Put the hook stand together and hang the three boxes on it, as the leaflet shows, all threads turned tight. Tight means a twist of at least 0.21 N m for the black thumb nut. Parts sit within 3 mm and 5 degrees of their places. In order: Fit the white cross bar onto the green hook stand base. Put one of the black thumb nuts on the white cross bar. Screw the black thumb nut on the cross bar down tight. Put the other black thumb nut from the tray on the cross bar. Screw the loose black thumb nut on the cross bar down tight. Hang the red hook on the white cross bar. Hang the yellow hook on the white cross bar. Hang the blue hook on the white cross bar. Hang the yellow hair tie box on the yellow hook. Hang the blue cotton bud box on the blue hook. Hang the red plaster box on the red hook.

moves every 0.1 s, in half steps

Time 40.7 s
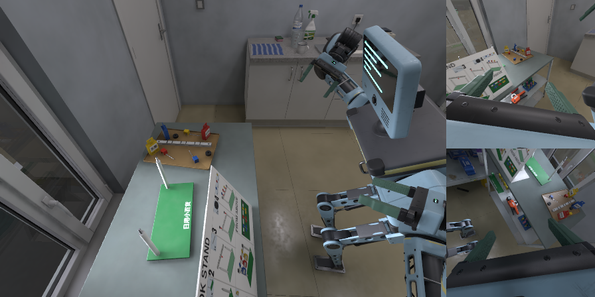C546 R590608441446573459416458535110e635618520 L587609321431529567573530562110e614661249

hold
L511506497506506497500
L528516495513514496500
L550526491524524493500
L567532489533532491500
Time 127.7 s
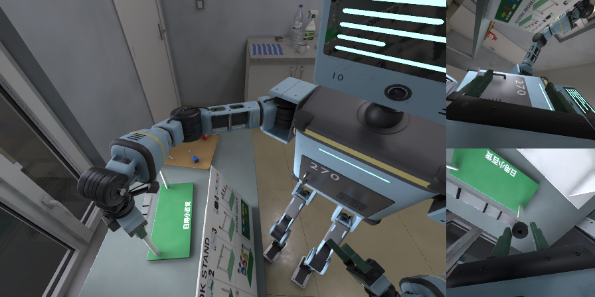C546 R436640308499600501575501434039e468599377 L579659306437473573488411456110e686670292

R500500500500524500461
R500500500500550500500
R500500500500578500500e500494500
R501500499499604501500
R501500499499616501500
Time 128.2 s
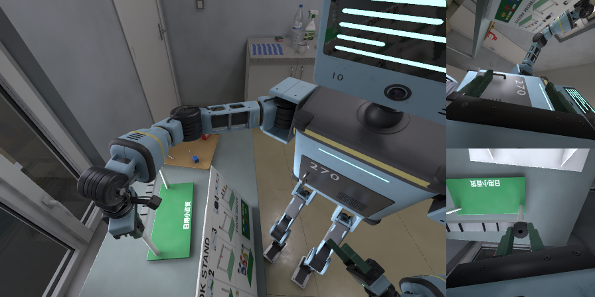C546 R436640309499600501516501401029e468598378 L579659306437473573488411456110e686670292

R501500499499616501500
R503500497499616501500
R503500497499616501500
R502500496499616501500
R502500496499618501500
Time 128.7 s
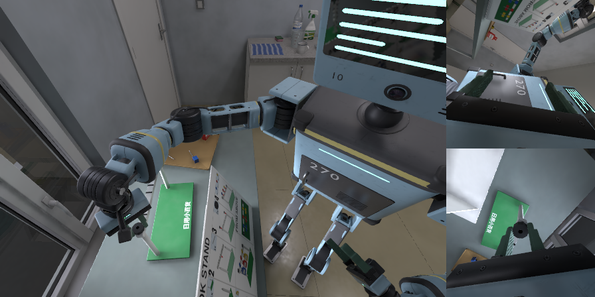C546 R436640309500600501420500441029e468599378 L579659306437473573488411456110e686670292

R502500496499616501500
R502500496499618501500
R500500494499616501500
R500500494500616503500
R499500496500616503500
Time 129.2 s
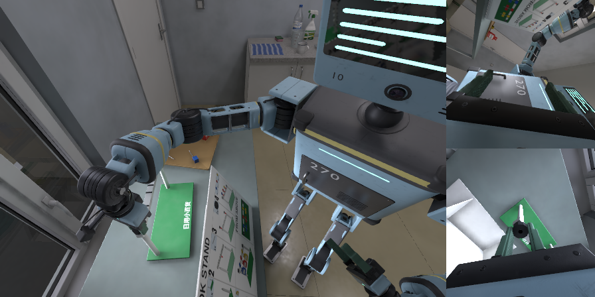C546 R436640309500600501406500535029e468600377 L579659306437473573488411456110e686670292

R499502496500618503500e500496500
R499500496500618503500
R499500496500616503500
R497500497500616503500
R497500497500618503500
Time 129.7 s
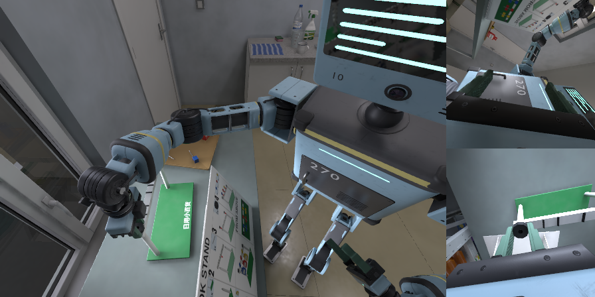C546 R436640309500600500500500600029e468601378 L579659306437473573488411456110e686670292

R497500497500618503500
R497500497503616503500
R497502497501616501500
R497502500501618501500
R497502500501616501500
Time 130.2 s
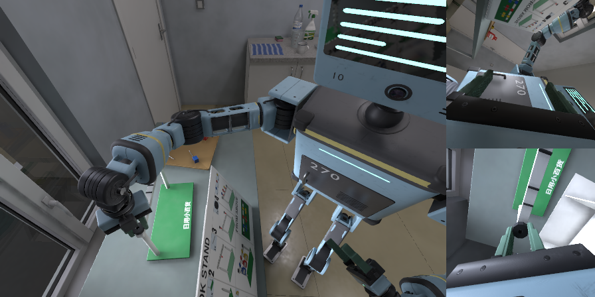C546 R436640308500600500584500554029e468602377 L579659306437473573488411456110e686670292

R497502500501608501500
R499502499501568501500
hold
R500500500501504501500
hold
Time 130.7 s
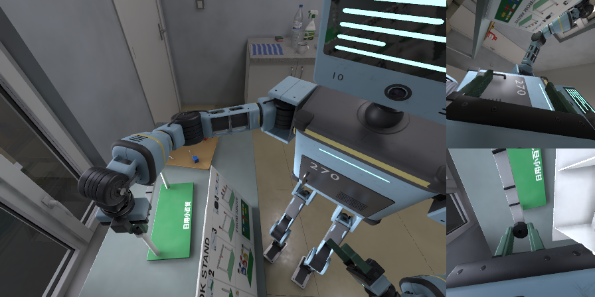C546 R436640308499600500600501505029e468603377 L579659306437473573488411456110e686670292

hold
R500500500501478501510
R500500500501450501500
R500500500501420501500
R499500501501398499500
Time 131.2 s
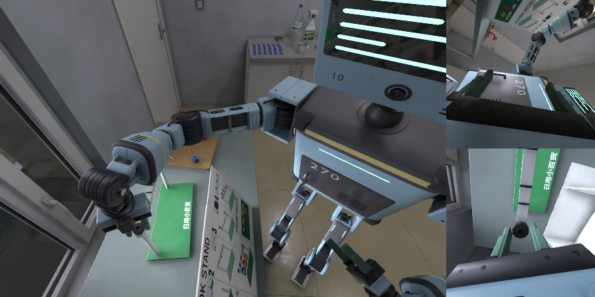C546 R436640308499600500588501548039e468602377 L579659306437473573488411456110e686670292

R499500501501386499500
R500500500500382500500
R500500500500384500500
R500500500500384500500
R500500497500384500500
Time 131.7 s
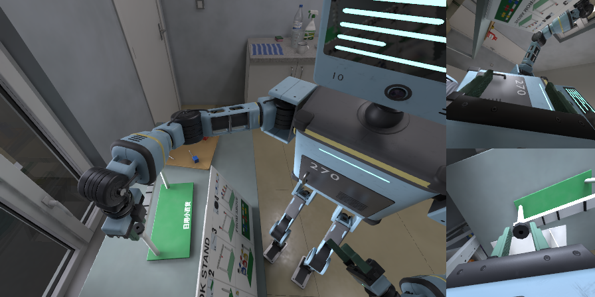C546 R436640308499600500496500600039e468601377 L579659306437473573488411456110e686670292

R499500499500384500500
R500500500500384500500
R500500500500384500500
R500500500500384500500
R500500500501384499500
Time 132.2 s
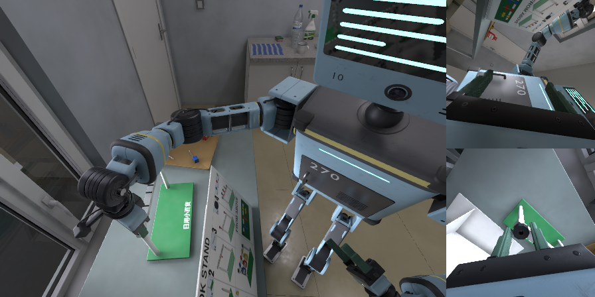C546 R436640308499600500409499542039e468601377 L579659306437473573488411456110e686670292

R500500500501384499500
R500500500500382500500
R500500500500382500500
R500500500500384500500
R500500500500384500500
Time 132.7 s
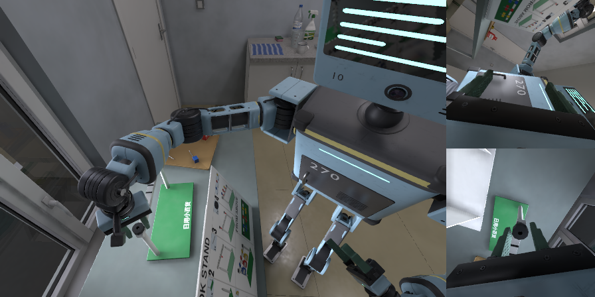C546 R436640308499600500422499438039e468600377 L579659306437473573488411456110e686670292

R500500500501384499500
R500500500501382499500
R500500500500384500500
R500500500500386500500
R500500500500384500500
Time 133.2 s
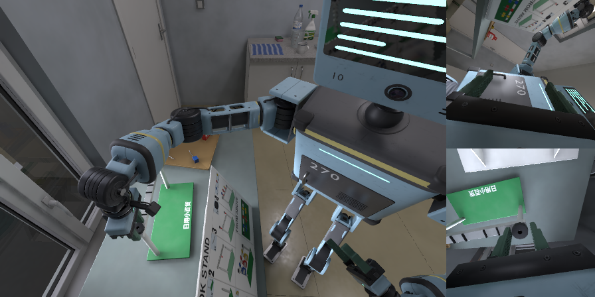C546 R436640308499600500520500402039e468599378 L579659306437473573488411456110e686670292

R500500500500384500500
R500500500501390499500
R500500500501432499500
R501500499500476500500
R500500500
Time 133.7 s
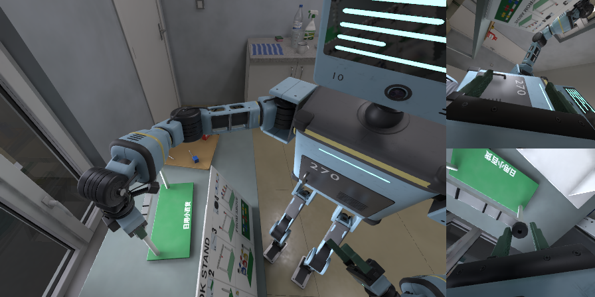C546 R436640308499600500574501433039e468599378 L579659306437473573488411456110e686670292

hold
R500500500500504500461
R500500500500522500500
R500500500500546500500e500494503
R501500499500578500500
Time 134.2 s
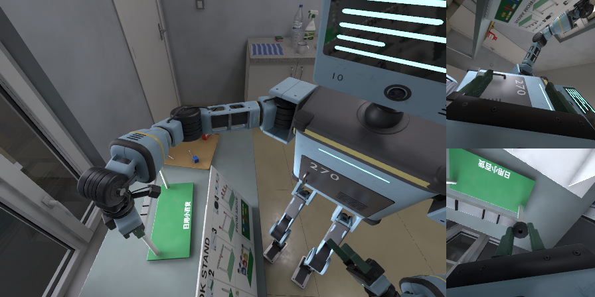C546 R436640309499600500555501416029e468599378 L579659306437473573488411456110e686670292

R501500499500602500500
R501500499500612500500
R501500499499616501500
R501500499499616501500
R503500497499616501500
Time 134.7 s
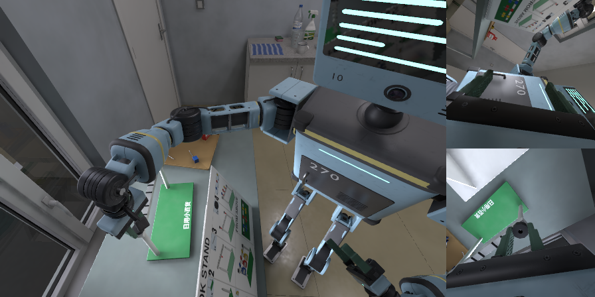C546 R436640309500600501453500412029e468599378 L579659306437473573488411456110e686670292

R502500496499618501500
R502500496499618501500
R502500496499616501500
R502500496500616503500
R500500494500616503500
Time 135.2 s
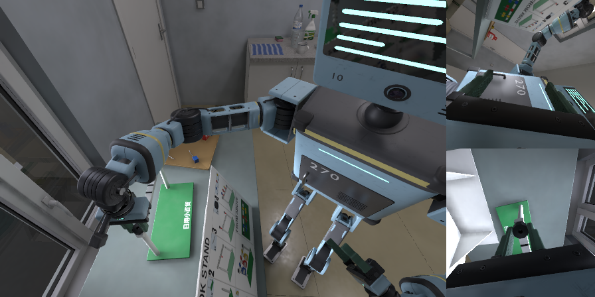C546 R436640309500600501400500492029e468600377 L579659306437473573488411456110e686670292

R499500496500616503500
R499500496500616503500e500496500
R499500496500618503500
R499500496500616503500
R499500496501618504500
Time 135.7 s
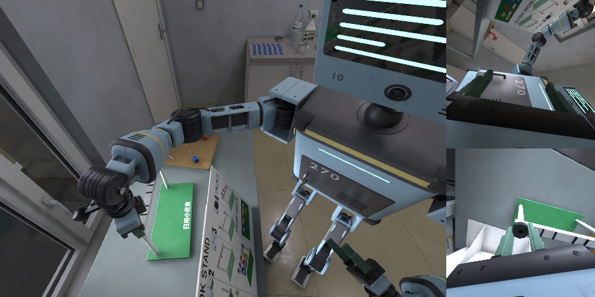C546 R436640309500600500458500591029e468600378 L579659306437473573488411456110e686670292

R497500497501616504500
R497500497501616501500
R497500497501618501500
R497500497501616501500
R497500497500616500500
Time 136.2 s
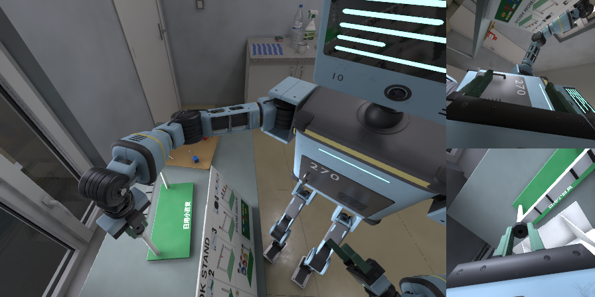C546 R436640309500600500561500579029e468602377 L579659306437473573488411456110e686670292

R497500500500616500500
R497500500500618500500
R497500500500608500500
R499500499500568500500
hold
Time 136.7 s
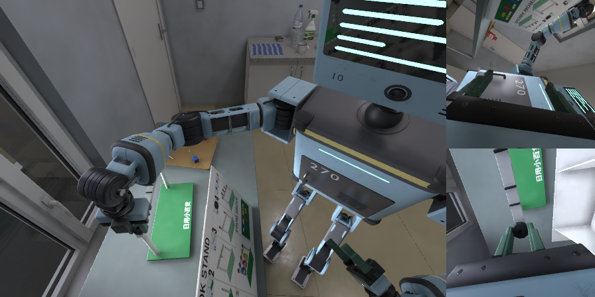C546 R436640308500600500600500505029e468603377 L579659306437473573488411456110e686670292

R500500500501504501500
hold
hold
R500500500501486501510
R500500500501472501500
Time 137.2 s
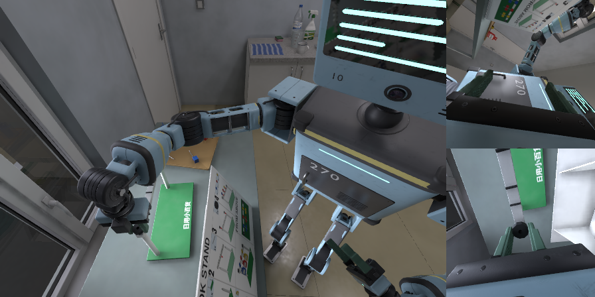C546 R436640308500600500599500512038e468603377 L579659306437473573488411456110e686670292

R500500500500462500500
R500500500500452500500
R499500501500426500500
R499500501500398500500
R500500500500386500500
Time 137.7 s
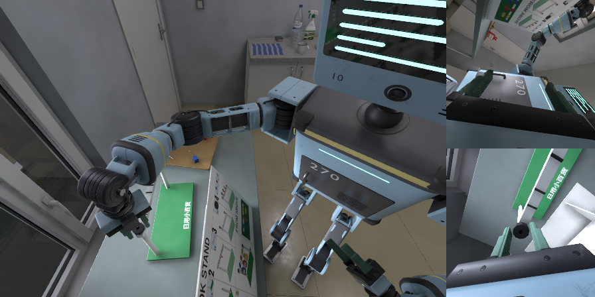C546 R436641309500600500568500573039e468602377 L579659306437473573488411456110e686670292

R500500500500384500500
R500500500500384500500
R500500500500384500500
R500500500500384500500
R499500499500384500500
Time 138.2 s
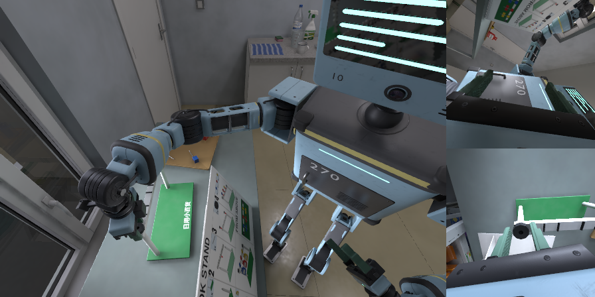C546 R436641309499600500476499597039e468601377 L579659306437473573488411456110e686670292

R499500499500384500500
R501500499500384500500e500490503
R501500501500384500500
R500498500501384499500
R500500500501382499500
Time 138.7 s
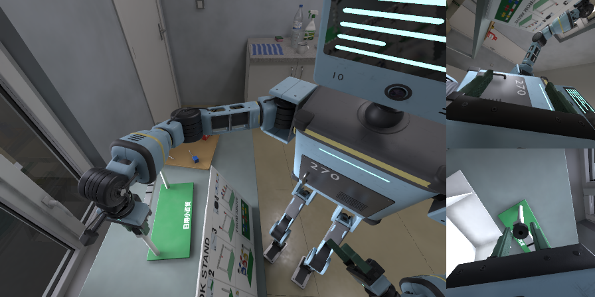C546 R436641308499600501401499511039e468600377 L579659306437473573488411456110e686670292

R501500499500384500500
R500500500500384500500
R500500500500382500500
R500500500500384500500
R500500500501384499500
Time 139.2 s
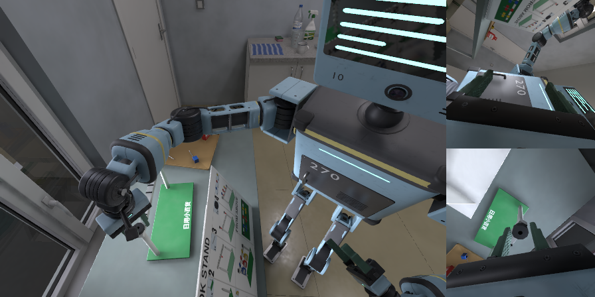C546 R436641308499600500436499423039e468599378 L579659306437473573488411456110e686670292

R500500500501384499500
R500500500500392500500
R500500500500432500500
R500500500
hold
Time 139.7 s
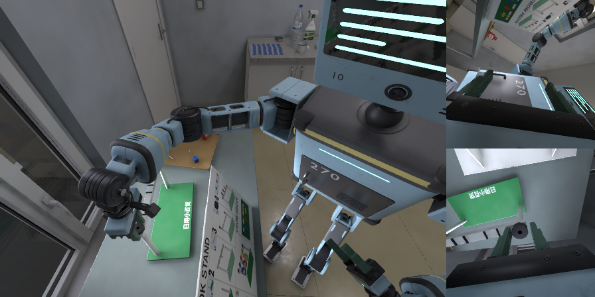C546 R436641308499600500505500400039e468599378 L579659306437473573488411456110e686670292

R500500500500500500500
hold
R500500500500502500461
R500500500500514500500
R500500500500530500500
R500500497500560500500
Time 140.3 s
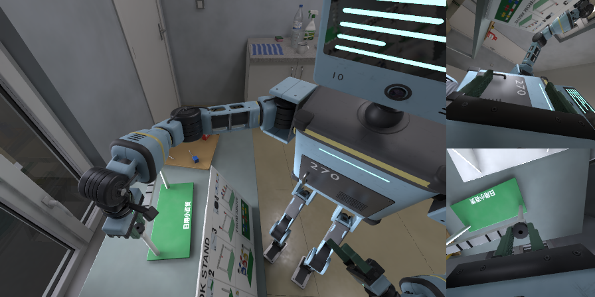C546 R436641309499600501488501401029e468599378 L579659306437473573488411456110e686670292

R500500497500586500500
R500500497499604501500
R500500497499614501500
R499500499499618501500
R499500499499618501500
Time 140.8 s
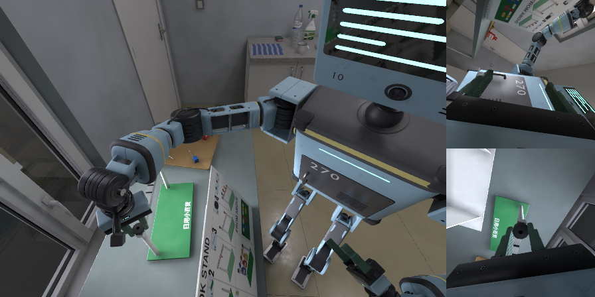C546 R436641309500600501409500458029e468600377 L579659306437473573488411456110e686670292

R499500499499618501500e499496501
R500500497499618501500
R500500497499616501500
R500500497500616503500
R500500497500616503500
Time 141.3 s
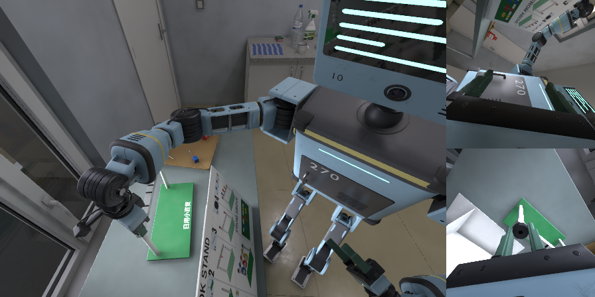C546 R436641309500600500415500553029e468600377 L579659306437473573488411456110e686670292

R499500499500616503500
R499500499500616503500
R500500497500618503500
R500500497501618501500
R500500497500618500500
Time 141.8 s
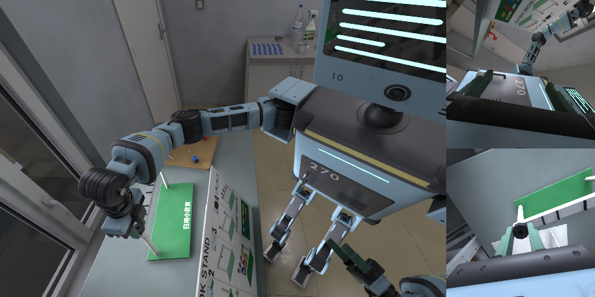C546 R436641309500600500520500598029e468601377 L579659306437473573488411456110e686670292

R500500497500616500500
R500500497501608501500
R500500497501568501500
hold
R500500497500508500500
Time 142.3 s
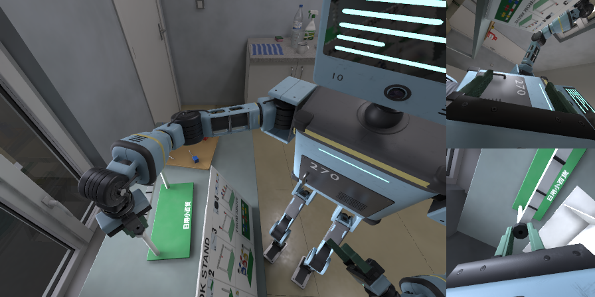C546 R436641309499600501573500568029e468602377 L579659306437473573488411456110e686670292

hold
R500500497500504500511
hold
hold
hold
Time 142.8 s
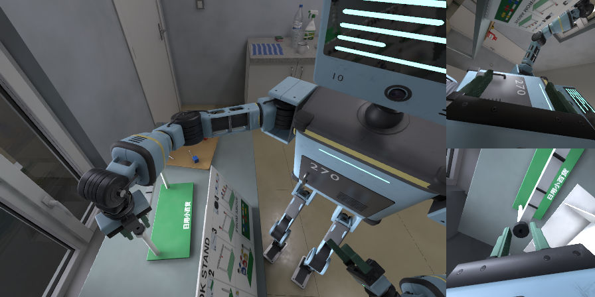C546 R436641308499600501574500567040e468602377 L579659306437473573488411456110e686670292

hold
hold
hold
R500476500
R496452507
R479454539499498501500
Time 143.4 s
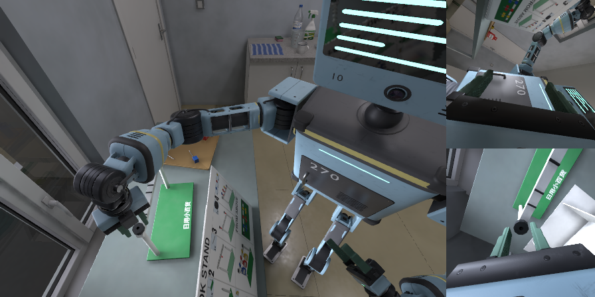C546 R436635309499600501574500567040e468600376 L579659306437473573488411456110e686670292

R460472574501496501500
R448486602503488503500
R448498613506478506500
R452506621510470510500e496496592
R458508621511462514500
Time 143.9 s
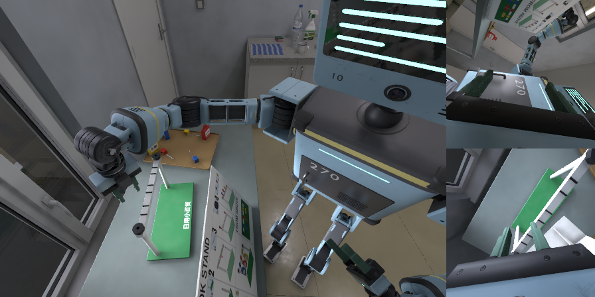C546 R423632336494600504563500578040e466598397 L579659306437473573488411456110e686670292

R460510621511450520500
R463512618512440524500
R468512614512434527500
R472514607509430530500
R478516599505430531500
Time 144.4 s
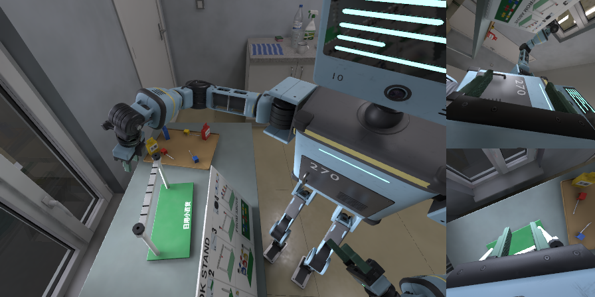C546 R414636367468595503511500599040e473600429 L579659306437473573488411456110e686670292

R482516592499432531500
R487516590495432530500
R492518590492434527497
R497520586491440522500e587496586
R499522583490446518500
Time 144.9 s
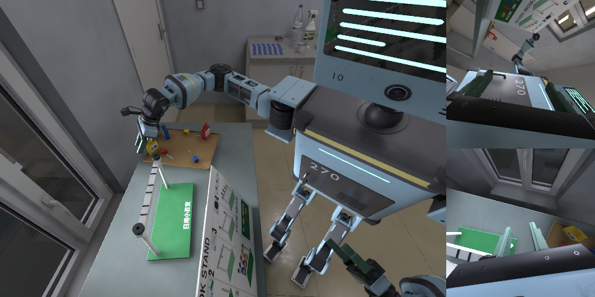C546 R411641390452584476456500590037e496599459 L579659306437473573488411456110e686670292

R504524585488454517500
R509528588490460515500e561518541
R513534595490464512500e553532532
R516544601490468510500e545542524
R520554602493476507500e539540518
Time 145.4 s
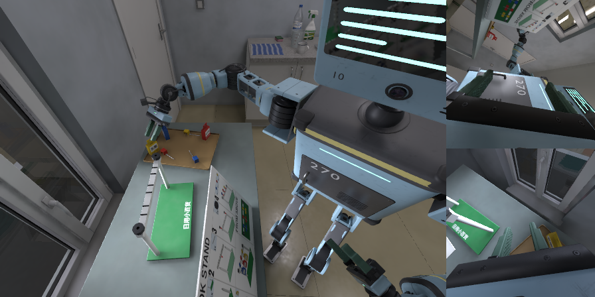C546 R413648415455573449425500566037e512605469 L579659306437473573488411456110e686670292

R523562600497486503500e534538512
R522568587499492501500e520536506
R518576566e514536503
R506576536
R496570507
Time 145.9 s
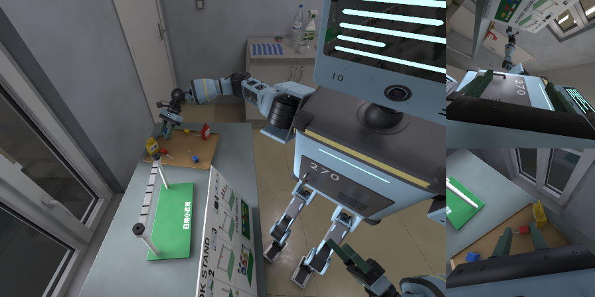C546 R418669438458570443419500559037e517615470 L579659306437473573488411456110e686670292

R490560490
R490546487
R493532490
R494520494
R496510496
